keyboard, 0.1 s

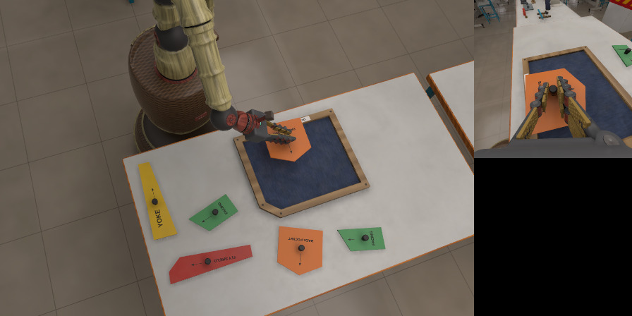R 240 1234 570, 79 61 8, 10 0 -99, 19. Base. Camera 1346, 5 93 36, 100 -6 0

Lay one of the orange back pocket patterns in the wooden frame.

> d22 f2 w7 x18
